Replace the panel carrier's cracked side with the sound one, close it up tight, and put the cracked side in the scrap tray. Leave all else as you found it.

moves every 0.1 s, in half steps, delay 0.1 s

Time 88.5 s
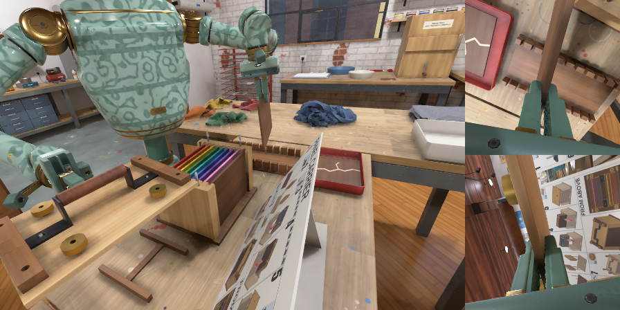C528 R433560323581499442500600499008e324531377 L520548423512599500404512525005e531506491

L422436446497486492500
L416442446497490494500
L410452446
L399464449500504503500e455466414
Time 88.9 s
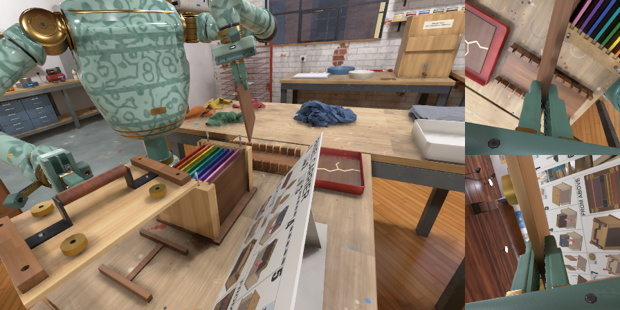C528 R433560323581499442500600499008e324531377 L503535411519598500403518515005e528493473

L389478450501514507500
L379494452502524513500
L378504456500530517500e443526433
L388510463500532520500
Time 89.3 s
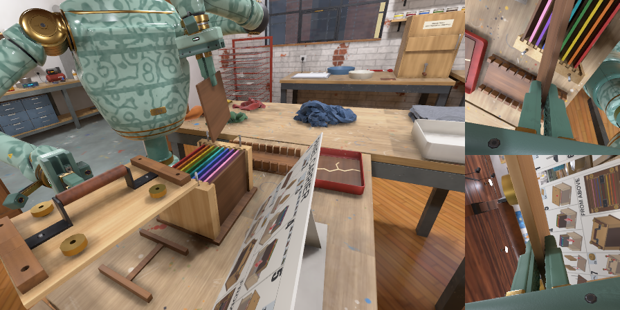C528 R432560323581500442500600499008e324531377 L480530400514599500404514524005e517488455

L403512470502530518500
L426524478502522513500
L449536486500516508500
L474544495
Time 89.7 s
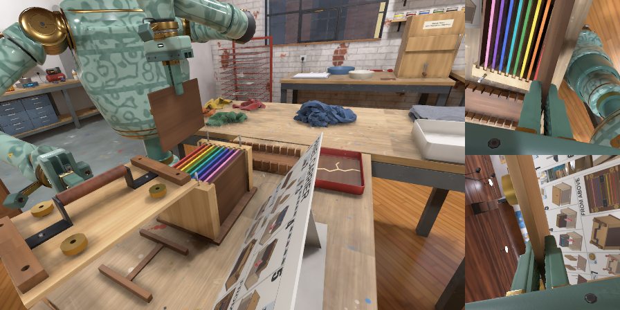C528 R432560323581499442500600499008e324531377 L460533393503600500410502543005e506495444

L492544500e492550503
L500526503499500501500e496536504
L500508503e500514503
Le501500501
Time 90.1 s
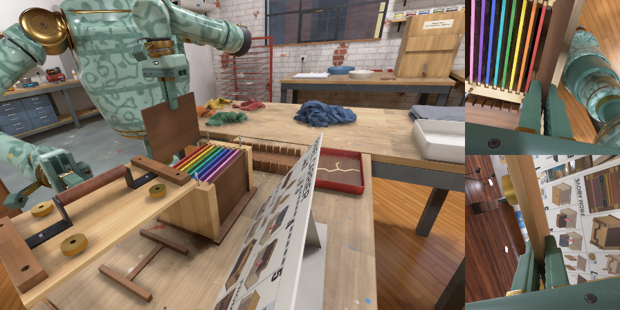C528 R432560323581500442500600499008e324531377 L456541392500600500411500546005e503504444

hold
hold
L500502500504500499500
L499506499507500496500
L499506499507500496500
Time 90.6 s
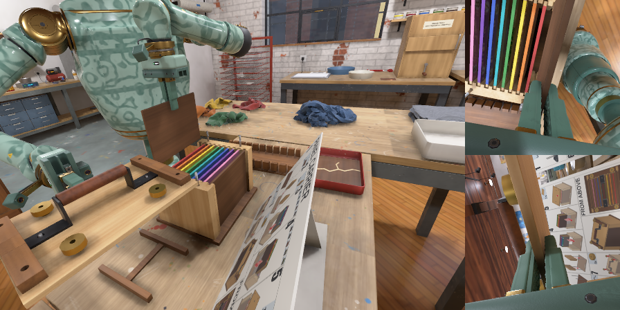C528 R432560323581499442500600499008e324531377 L457542392500600501411500546005e503504443

L497506500506500497500
L497508500
L497508497
L496506496
